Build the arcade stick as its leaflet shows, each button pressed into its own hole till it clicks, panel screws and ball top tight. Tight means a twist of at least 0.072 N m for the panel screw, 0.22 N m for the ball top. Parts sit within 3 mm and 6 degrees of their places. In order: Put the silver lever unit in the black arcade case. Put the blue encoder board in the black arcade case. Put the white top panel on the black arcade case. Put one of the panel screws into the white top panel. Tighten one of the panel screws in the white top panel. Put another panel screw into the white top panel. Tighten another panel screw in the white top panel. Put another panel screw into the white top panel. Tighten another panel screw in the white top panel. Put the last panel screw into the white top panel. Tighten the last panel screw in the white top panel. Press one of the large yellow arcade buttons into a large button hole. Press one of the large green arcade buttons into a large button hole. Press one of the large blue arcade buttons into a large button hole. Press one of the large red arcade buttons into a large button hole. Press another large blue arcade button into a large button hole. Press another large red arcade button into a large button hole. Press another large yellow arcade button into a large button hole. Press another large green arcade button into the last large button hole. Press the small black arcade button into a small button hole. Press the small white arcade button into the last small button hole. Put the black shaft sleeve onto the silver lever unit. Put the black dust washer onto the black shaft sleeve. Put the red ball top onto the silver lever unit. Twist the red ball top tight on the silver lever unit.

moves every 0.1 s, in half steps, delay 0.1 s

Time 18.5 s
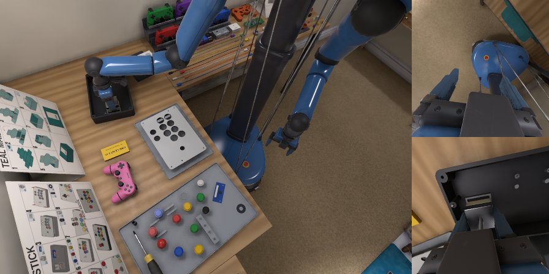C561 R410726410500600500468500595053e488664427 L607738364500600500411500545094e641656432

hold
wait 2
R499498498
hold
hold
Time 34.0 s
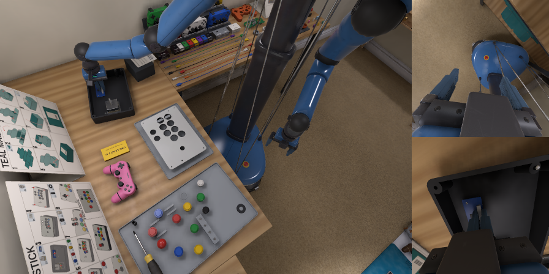C561 R390734437500600500595500532007e467653436 L607738364500600500411500545094e641656432

R500504500
hold
R498502501
R498492501
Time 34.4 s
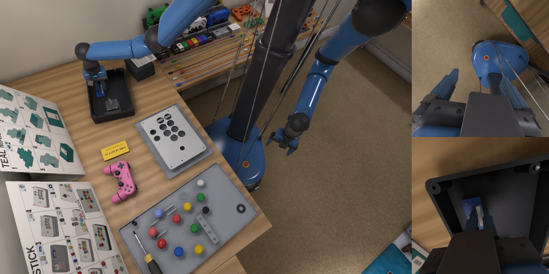C561 R390734437500600499595501532015e467653436 L608738364500600500411500545094e641656432

R497478500
R500458500
R502442499
R503430500
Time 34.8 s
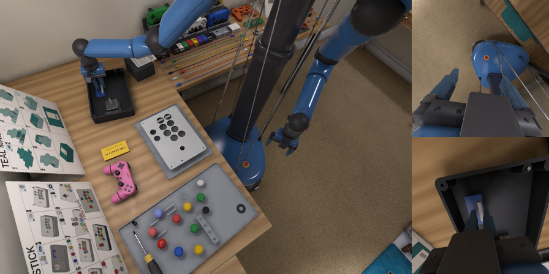C561 R390728437500600499595501532016e469654436 L607738364500600500411500545094e641656432

R500428500
R500446500
R500468500
R500486500
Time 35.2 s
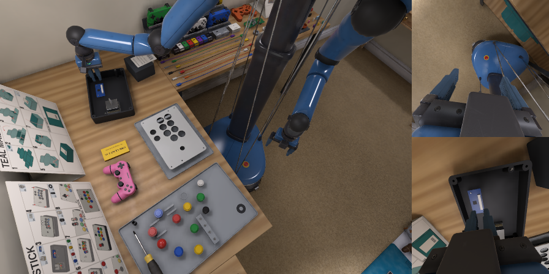C561 R390714437499600499595501532016e471655436 L607738364500600500411500545094e641656432

hold
R500498500
hold
R502500499500500500540
R514500491500492500540
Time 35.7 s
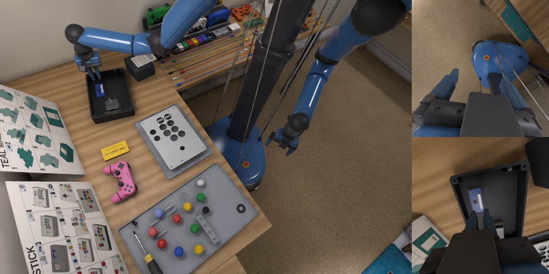C561 R390713437500600499595500532016e470655436 L607738364500600500411500545094e641656432

R529500481500482500540
R553500463501466502540
R575500447501450502533
R589500438502442499500
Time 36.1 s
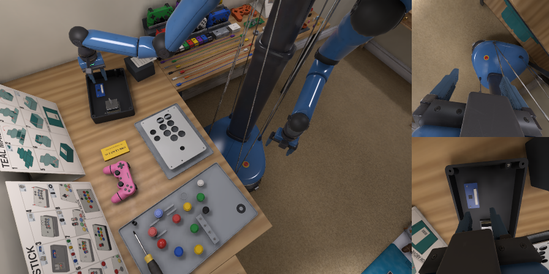C561 R397713433499600500589501546049e477659434 L607738364500600500411500545094e641656432

R594500434502438499500
R594500434500438500500
R595500436499438498500
R595500436499438498500
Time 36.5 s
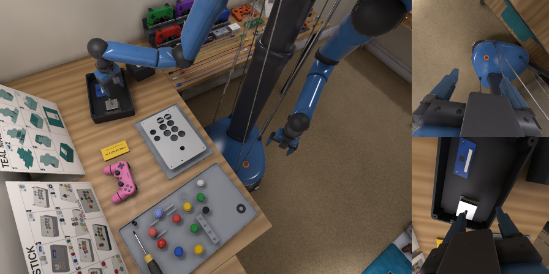C561 R417713419499600500560500580067e495667431 L607738364500600500411500545094e641656432

R594502434499438498500
R594502434502436499500
R594500434502436499500
R594500434499438498500
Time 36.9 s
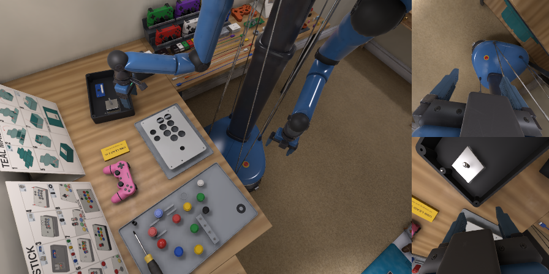C561 R437713404499600500516500599067e511671431 L607738364500600500411500545094e641656432

R594500434499438498500
R594500434499438498500
R594502434499438498500
R593506437499438498500
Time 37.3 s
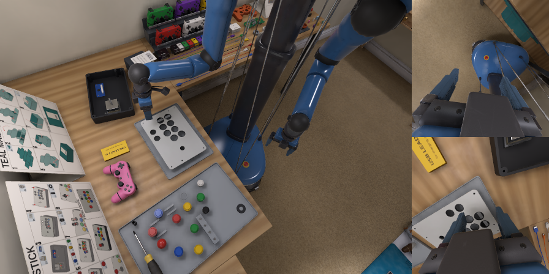C561 R458713390499600500469500595067e522672435 L607738364500600500411500545094e641656432

R587512439499442498500
R565536453499456498500
R539558472499474498500
R518556487499488498500
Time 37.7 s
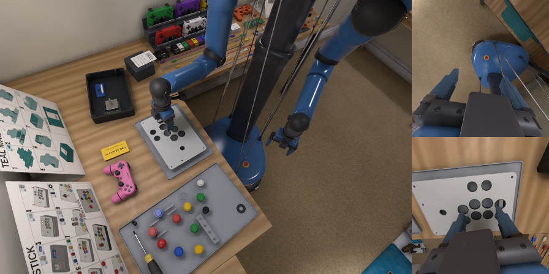C561 R476717378499600500433499575067e526671439 L607738364500600500411500545094e641656432

R505542496
R499522498
R500506500
R500500500500500500500
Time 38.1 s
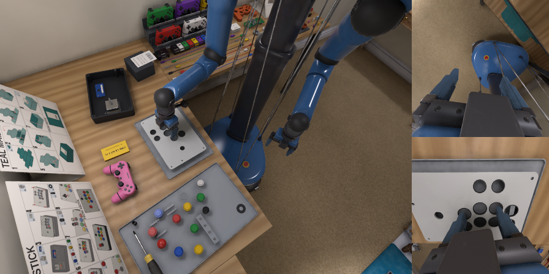C561 R478726376500600500430500571067e526671440 L607738364500600500411500545094e641656432

hold
hold
R502510499
R502522499
R502526499
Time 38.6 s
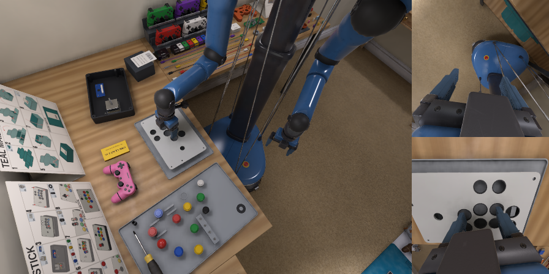C561 R478728376500600500430500571067e526671440 L607738364500600500411500545094e641656432

R500524500
R500514500
hold
hold
